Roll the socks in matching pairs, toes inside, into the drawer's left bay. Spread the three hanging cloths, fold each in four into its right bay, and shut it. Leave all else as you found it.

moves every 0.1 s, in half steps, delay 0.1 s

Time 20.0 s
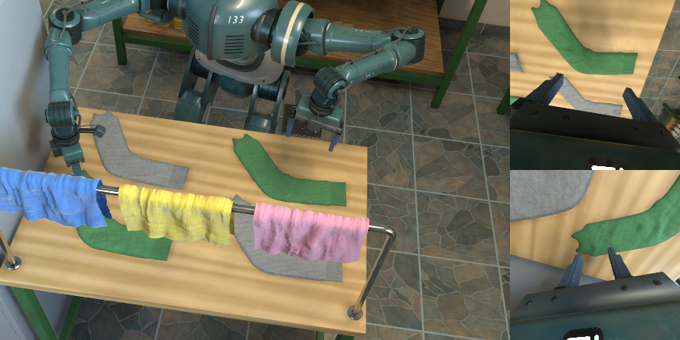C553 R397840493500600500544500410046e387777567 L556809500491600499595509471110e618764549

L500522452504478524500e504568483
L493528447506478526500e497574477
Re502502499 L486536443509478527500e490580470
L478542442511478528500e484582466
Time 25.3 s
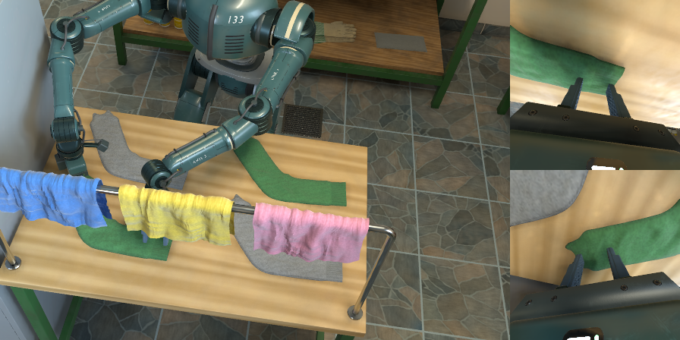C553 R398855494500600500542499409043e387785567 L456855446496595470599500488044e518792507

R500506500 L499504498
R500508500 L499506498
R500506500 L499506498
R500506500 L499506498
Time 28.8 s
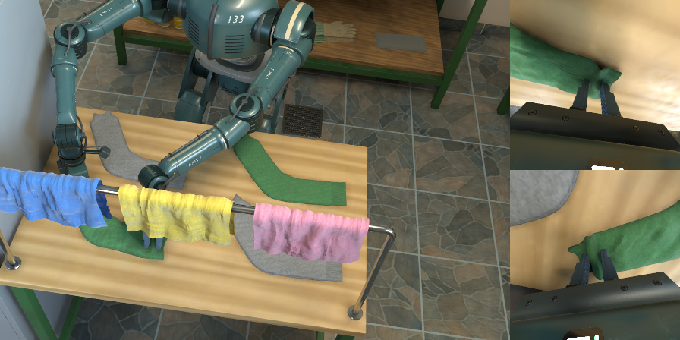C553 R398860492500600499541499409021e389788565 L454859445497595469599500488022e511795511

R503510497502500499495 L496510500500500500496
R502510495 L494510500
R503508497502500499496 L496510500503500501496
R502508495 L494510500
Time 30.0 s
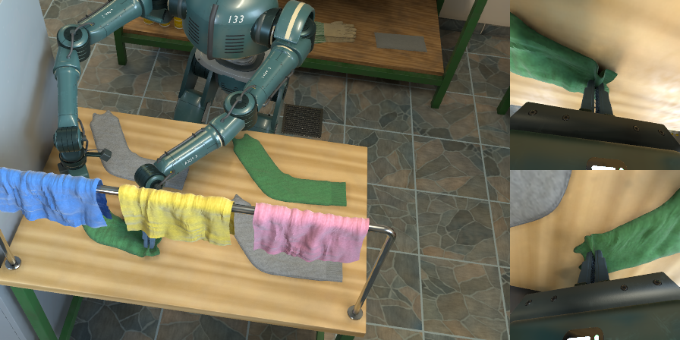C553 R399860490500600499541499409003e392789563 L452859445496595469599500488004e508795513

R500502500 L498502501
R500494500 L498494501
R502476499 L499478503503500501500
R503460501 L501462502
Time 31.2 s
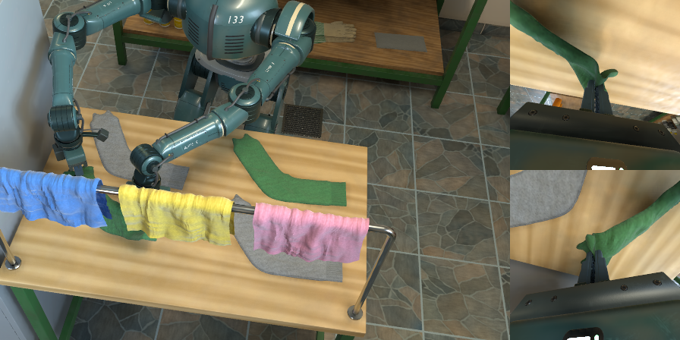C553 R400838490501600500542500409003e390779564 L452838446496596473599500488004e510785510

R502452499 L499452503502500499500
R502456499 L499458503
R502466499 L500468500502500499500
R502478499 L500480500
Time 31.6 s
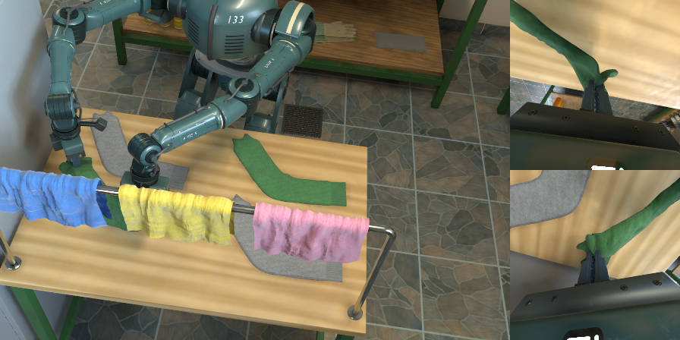C553 R401828489501600500542500409003e391774564 L451828447497597475599500488004e509780511

R500490500501500502500 L500490500
hold
hold
hold
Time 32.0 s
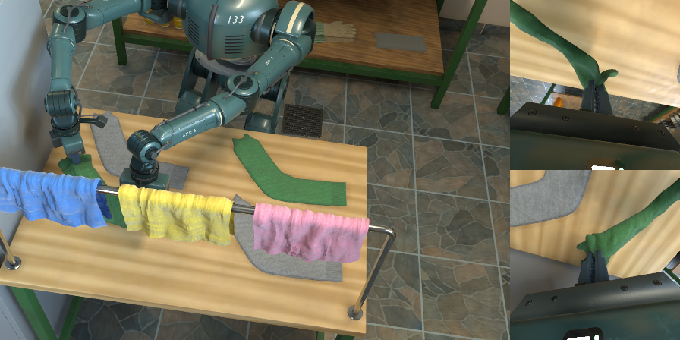C553 R401826489500600501542501409003e391772564 L451826447497597475599500488004e507779512

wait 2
B500501502
B499504512
R502500499 B497509528
B495515546
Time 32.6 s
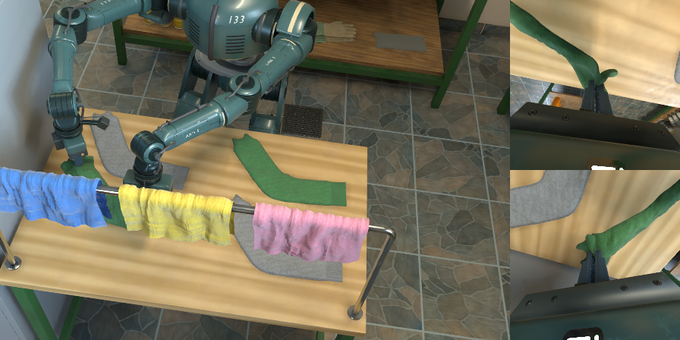C553 R404827487500600501544500410003e392772562 L456826446498597475600500490004e509779512

B494519558
B494521563
B494520559
B495516549
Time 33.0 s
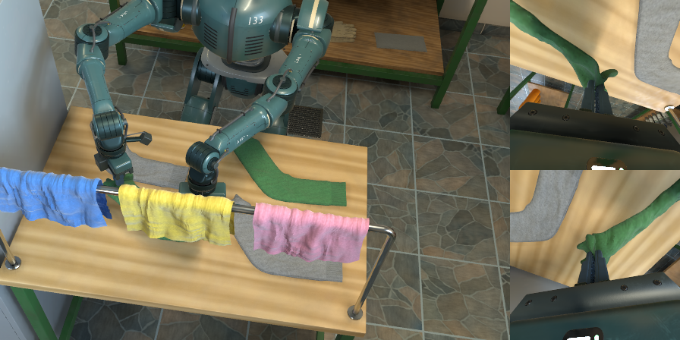C553 R435826472500600501558501419003e409773546 L492826440502597475600500507004e532779514

B497510532
B499504513
hold
hold
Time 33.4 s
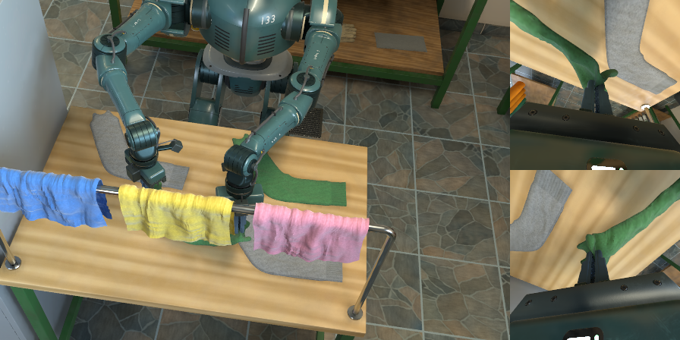C553 R450826467499600501564501424003e421772536 L510826440503597475599500514004e547779517

hold
hold
R500500500 L500500500
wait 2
R509500505 L509500505
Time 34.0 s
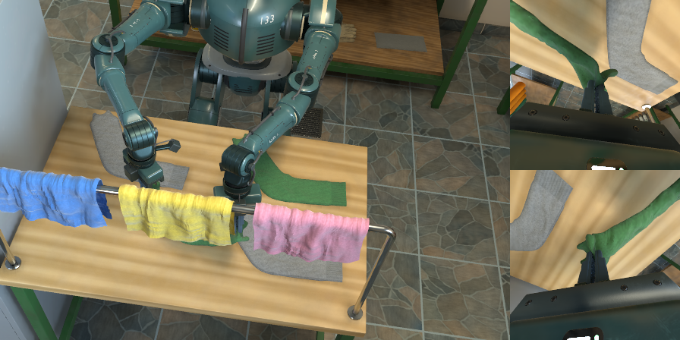C553 R449826468500600501564501423003e421772537 L509826440503597475599500514004e546779517

R522500513 L522500511
R546500529500502500500 L545502521502502500500
R566500544500504500500 L564502532502504502500
R579500553500504500500 L577502539504504502500
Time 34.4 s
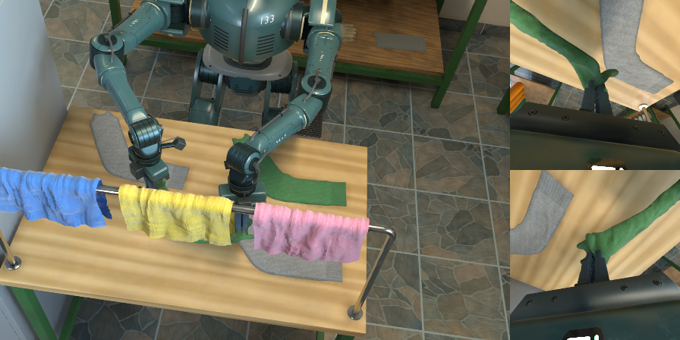C553 R454826470500600501564501423003e420772537 L514826442504597475599500514004e557779515

R583500556500504500500 L580502543504504500500
R581502555500504500500 L576502543504504500500
R575502551500504500500 L574502541504504502500e591500515
R573502550500504500500e519492492 L571502538504504502500e585498522
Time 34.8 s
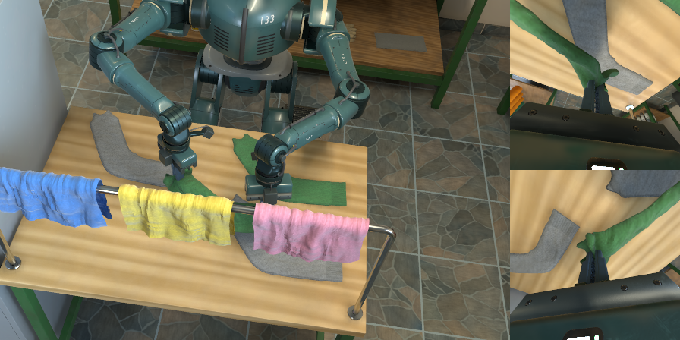C553 R471827482500600500561500421003e420771537 L530827450503597477599500511004e582781515

R568502548502504500500e521490491 L567502536502504500500
R564504545502504498500 L561504535502504500500
R562508545502504500500 L558506533504504500500
R557504539500504500500 L552504530504504500500
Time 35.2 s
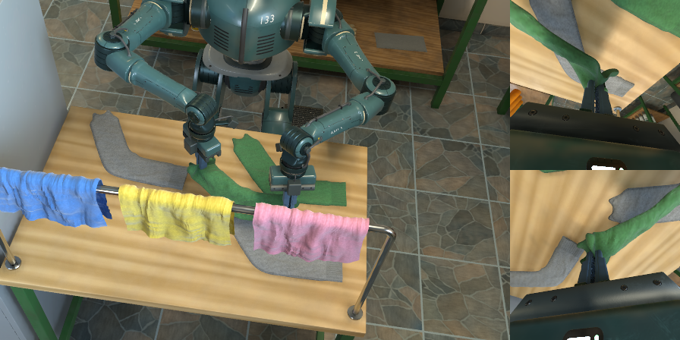C553 R485827492500600500559500419003e424769536 L544827458502598478600500508004e599781520

R553504540 L550504532504504500500
R547504537500504498500 L546504531504504500500
R542506533 L542504527504504500500
R538506532500504500500 L536506528504504500500
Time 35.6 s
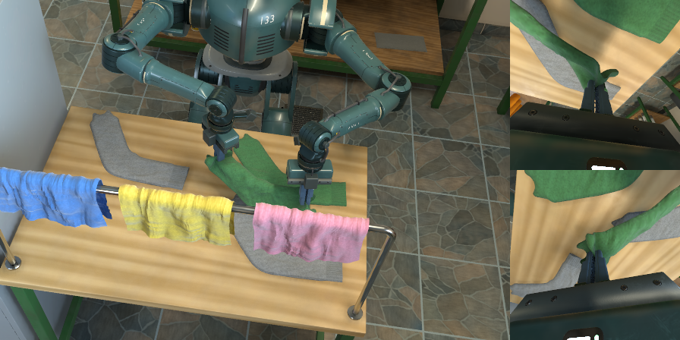C553 R496828500500600500557500418003e429769534 L555828465501598480600500505004e609782526

R532506530500504500500 L531506526502504502500
R528506529500504500500 L527506525502504502500
R523508525500504500500 L523506523502504500500
R519510522 L517510520
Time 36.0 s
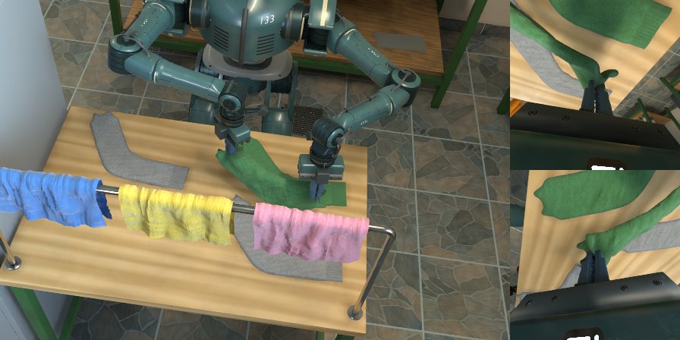C553 R504830507500600500554500416003e433769533 L562829470500598482600501502004e616783531

R515514520 L514514518
R510520517 L512520517502500500500
R508526515 L510524517e516502514
R508528515 L508526515
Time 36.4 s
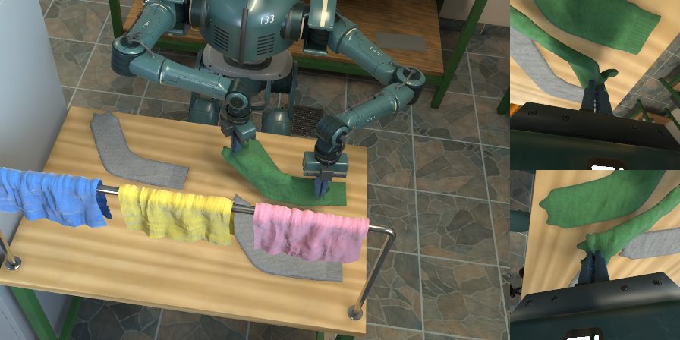C553 R507832511500600500553500415003e435770532 L565832474500598483600500501004e620784534

R510526515 L510524515
R510522517 L510524519
R512520519 L510522519
R513518521 L513518521
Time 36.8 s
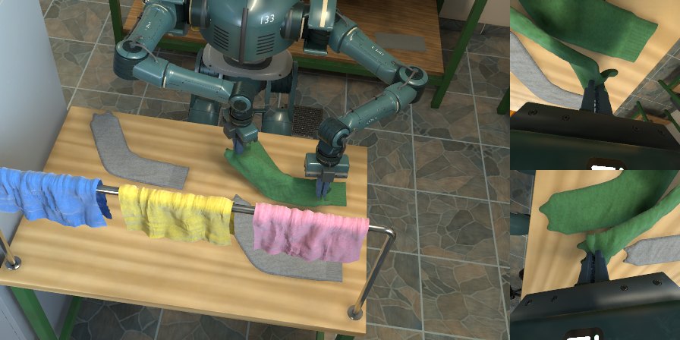C553 R509838514500600500553500415003e436772531 L567837478500599483600500501004e623785536

R513516523 L515516520
R513516523 L515516522
R515516524 L513516525
R515516522 L513516525
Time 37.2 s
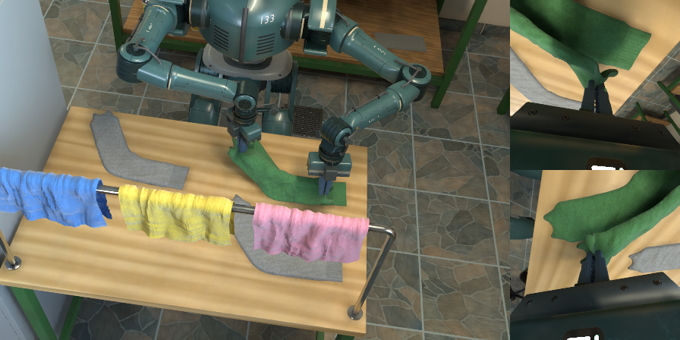C553 R512841519500600500553500415003e438774530 L569841482500599483600500501004e626787540

R513516523 L513516523
R513518523 L515518522
R513520523 L515520520
R513520521 L513520521
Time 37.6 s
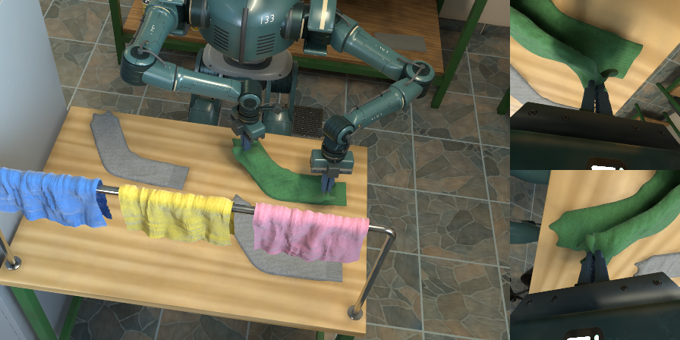C553 R515845524500600500553500415003e441775530 L572844487500599483600500501004e630788544

R512522519e518502498 L513522521
R512524519e516504498 L513524521e512502519
R513524521 L512524519
R510522519 L510522519
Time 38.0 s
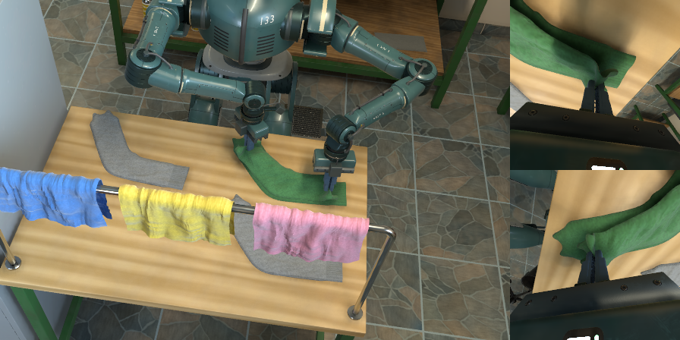C553 R517850528500600500554500416003e444776529 L575849491500599483600500501004e632789548

R510524519 L510524519
R510520513 L510520515
R507514509 L505514509
R502506504 L502506504
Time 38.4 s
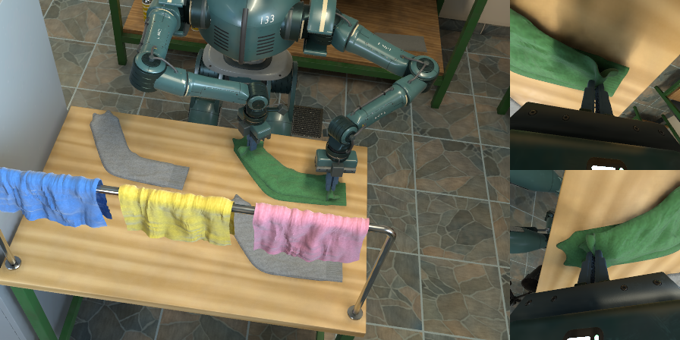C553 R519854532500600500554500416003e447779529 L577854495500599483600500501004e634789551

R500502502 L502502502
hold
hold
hold
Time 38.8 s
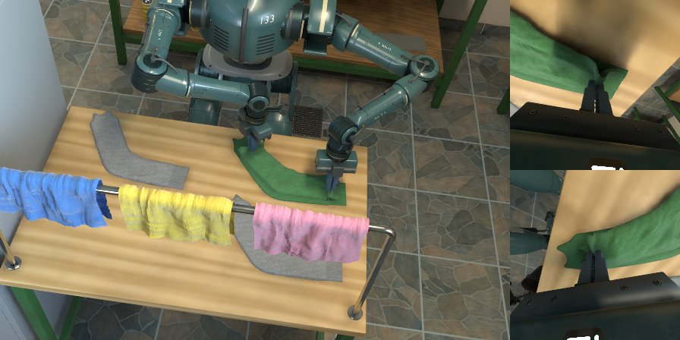C553 R520855532500600500553500415003e448780528 L578855496500599483600500501004e635790552

R500502500 L500502498
R500506500 L498506498
R498512498 L498512496
R496516498 L498514496
R496514498 L498512496
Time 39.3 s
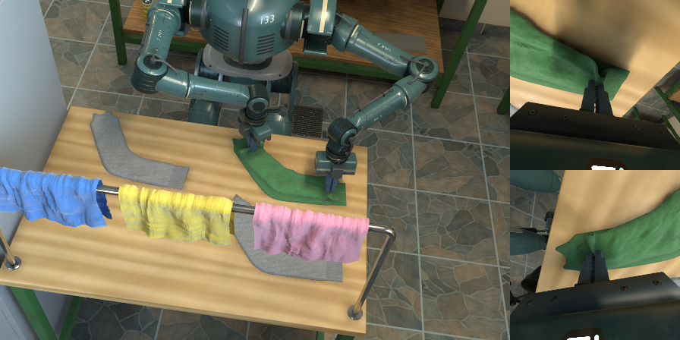C553 R520857532500600500554500416003e448780528 L577856495501599483600500501004e634790551

R498510498 L498508498
hold
hold
hold
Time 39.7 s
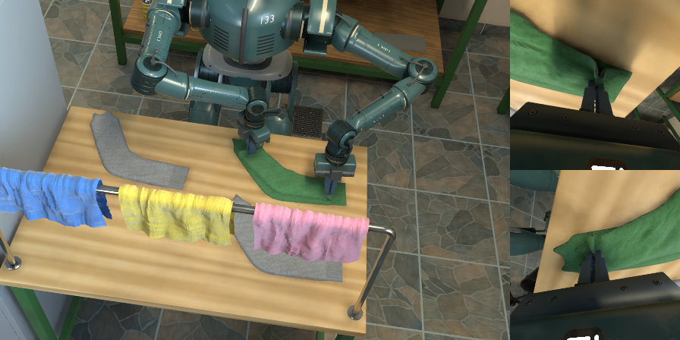C553 R519859532500600500553500415003e447782528 L577858495500599483600500501004e634791551

L500502500
R500502500
hold
R500504500
R500502500500502500505 L500500500500500502504
R498500502 L502500500
R497498504500500500505 L506502499500500500506
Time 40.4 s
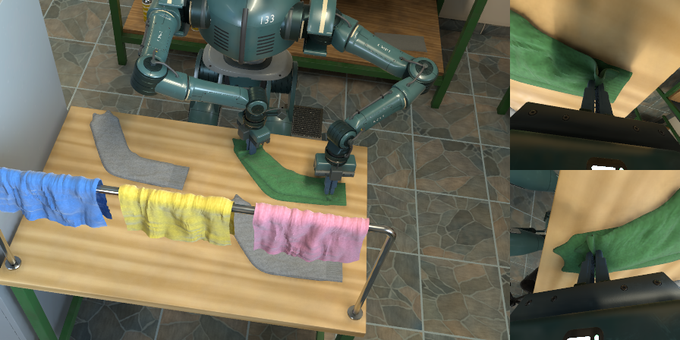C553 R519859532500600500553500415007e447782528 L577858495500599483600500501006e634791551

R497500506 L506502499
R497502504500500500507 L506500499500500500507
R497504504 L506502499
R497502504500500500506 L506502499500500500506
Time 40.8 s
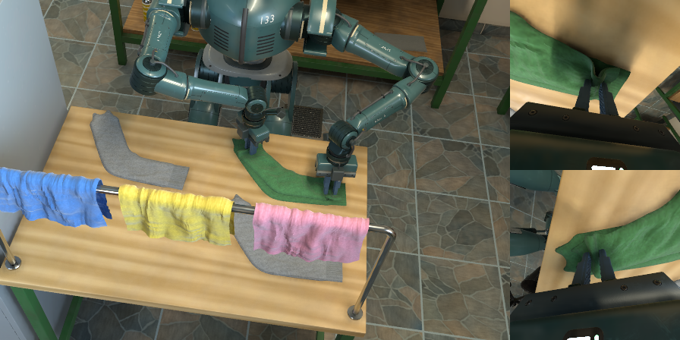C553 R518859533500600500553500415019e447782528 L578858495500599483600500501019e635791552

R497502506 L506502499
R497502504500500500506 L506500501500500500506
R497502504 L506502501
R497502504500500500507 L506502499500500500507
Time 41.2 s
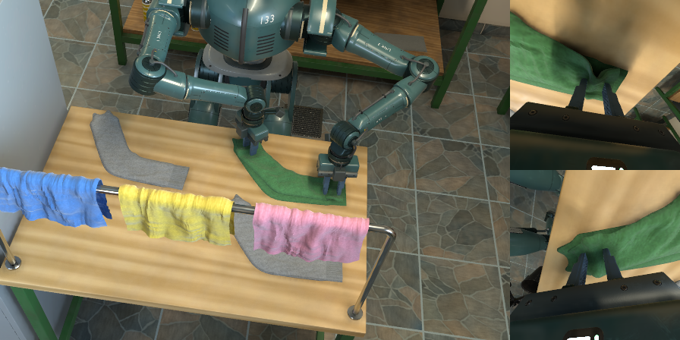C553 R518859534500600500553500415031e446782529 L579858495500599483600500501031e635790553

R497502506 L506502499
R497502506500500500506 L506502499500500500506
R497502506 L506502499
L504502500
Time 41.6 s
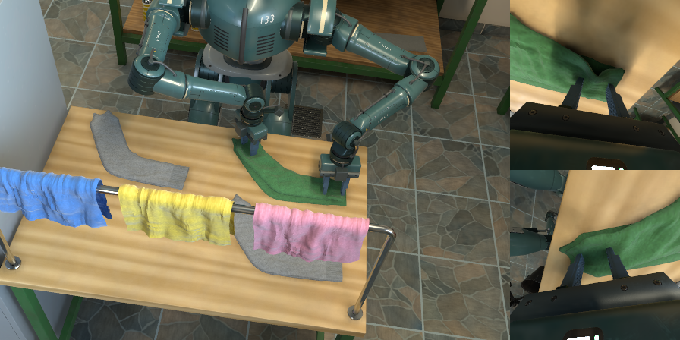C553 R517859535500600500553500415043e446782529 L581858495500599483600500501044e635790553

hold
hold
hold
R498496500
R498490502
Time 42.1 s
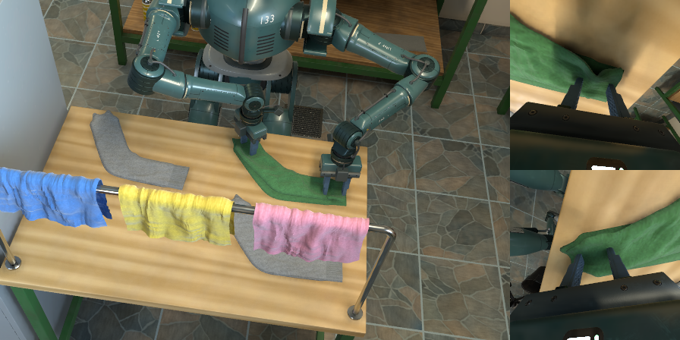C553 R517859536500600499553500415043e445782529 L581858495500598483600500501044e636790554

R497484504
R495482509500500500497
R494486515498500498500
R492496519496500497500
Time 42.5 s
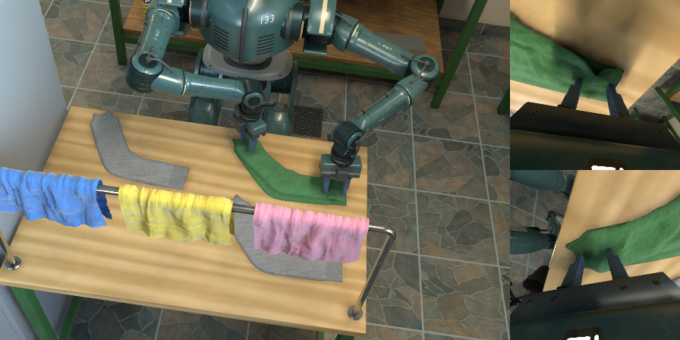C553 R516856537500600499553499415041e444780529 L581858495500599483600500501044e636790554

R491502523493500495500
R491504523491500495500
R496508517494500497500
R499512506496500498500
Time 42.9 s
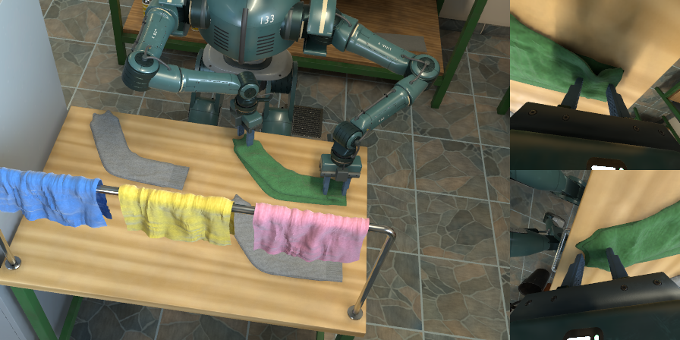C553 R514856542504600494553493415041e442779529 L581858495500599483600500501044e636790554

R500514500
R500512500
R500508500
hold
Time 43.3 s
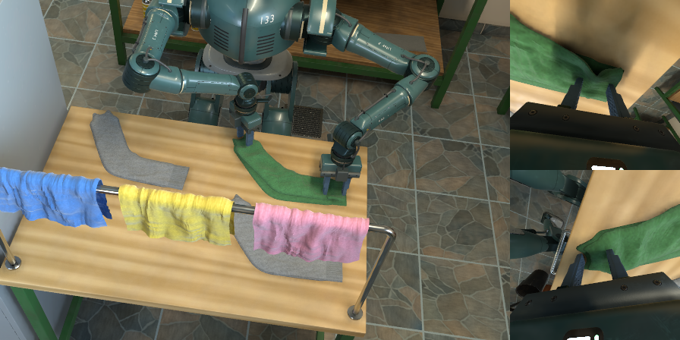C553 R514859542504600493553492415041e442780529 L581858495500599483600500501044e636790554

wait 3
R502502500
R502504498
R500506500
R500506500
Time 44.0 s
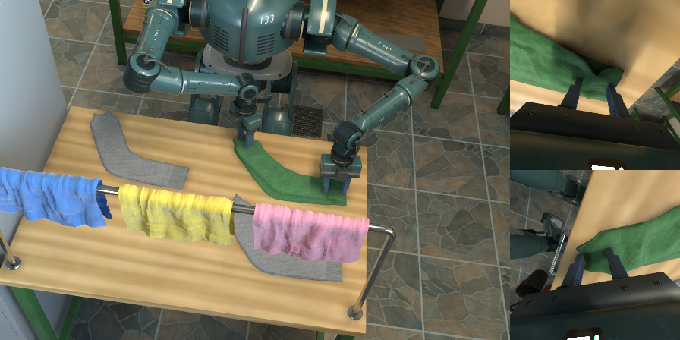C553 R514860542504600493553492415041e443781529 L581858495500599483600500501044e636790554

R500506500
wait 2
R500506500500500500495
R500506498
R502506498500500500495
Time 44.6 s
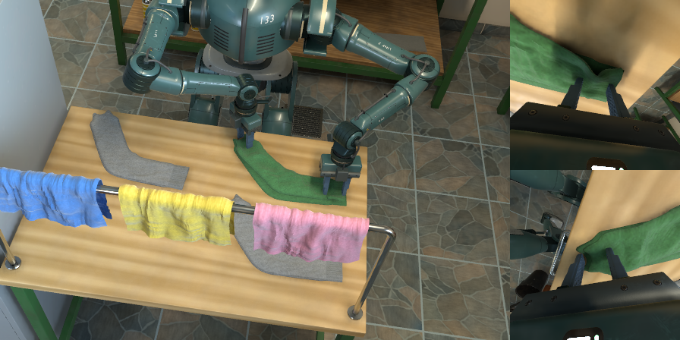C553 R514860542504600493553492415036e443781529 L581858495500598483600500501044e636790554

R502506496
R502504498500500500494
R502504496
R502504498500500500496
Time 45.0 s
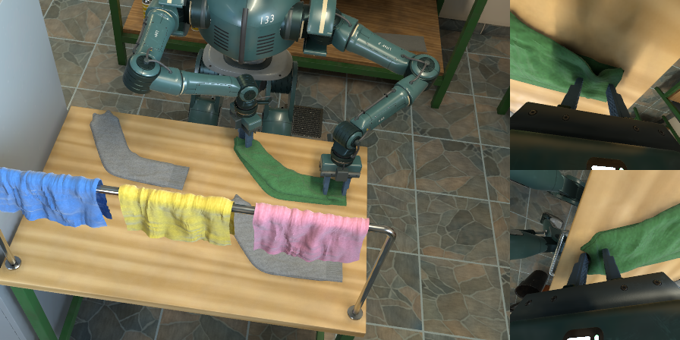C553 R515860541504600493553492416026e443781529 L581858495500598483600500501044e636790554

R502506498
R502506498500500500495
hold
R500506498502500502495
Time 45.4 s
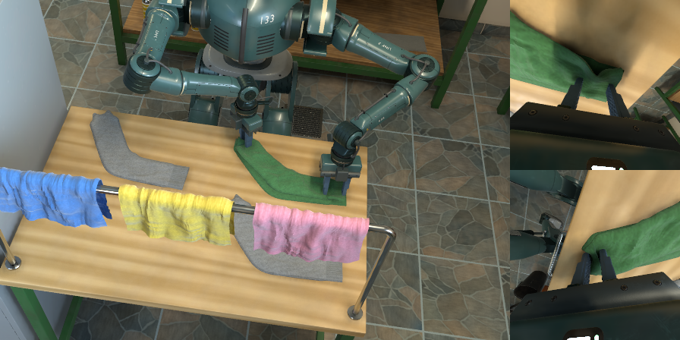C553 R515860541505600492553491416017e443781529 L581858495500598483600500501044e636790554

hold
R500506498502500502496
R502506498
R502506498500500500497
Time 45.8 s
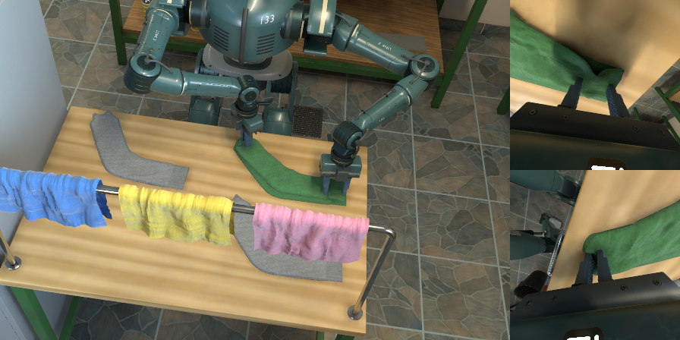C553 R515860540505600493553491415009e443781529 L581858495500598483600500501044e636790554

hold
R500506498
hold
R502504496
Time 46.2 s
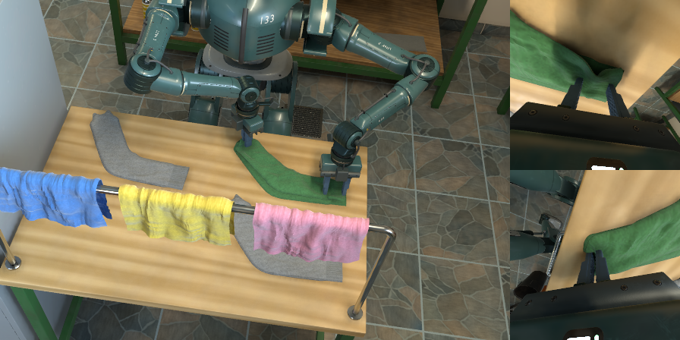C553 R516860540505600493553491416005e443781529 L581858495500598483600500501044e636790554

R500504498500500502490
R500506498
hold
hold
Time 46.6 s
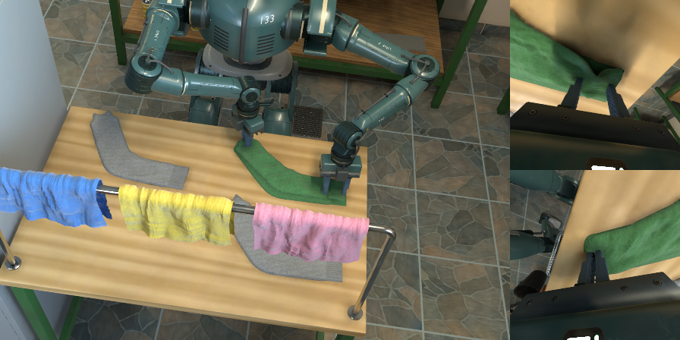C553 R516860539504600493553491416004e444781529 L581858495500598483600500501044e636790554

R500500498502500500500
R500496498504500502500
R502490496506500503500
R503482494507500505500
R505476491507502505500
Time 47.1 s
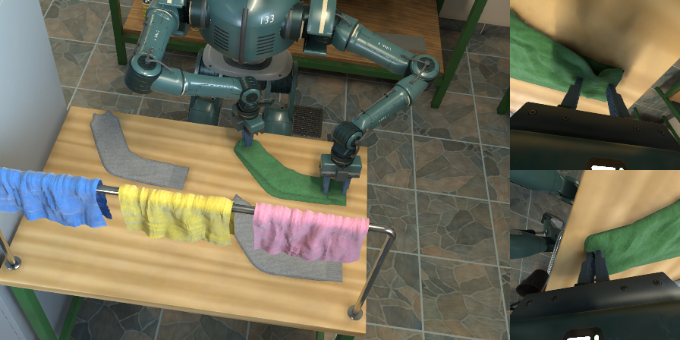C553 R516859539503600495553494415004e444781529 L581858495500599483600500501044e636790554

R507476489509500505500
R507480489511500505500
R507482489511500507500
R508484487511500507500
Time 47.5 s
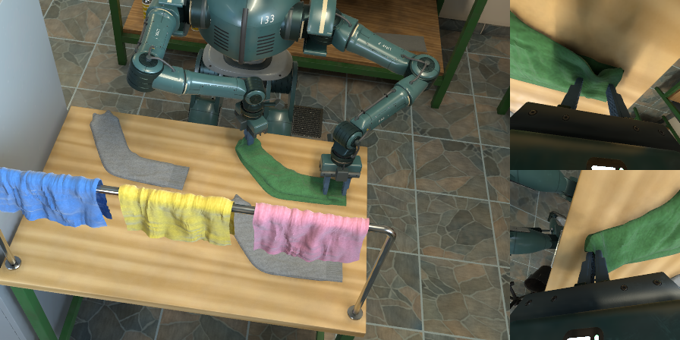C553 R517854537500600501553501415004e445779529 L581858495500599483600500501044e636790554

R510484485511500507500
R510486483511500507500
R510486483513500508500
R512488482513500508500
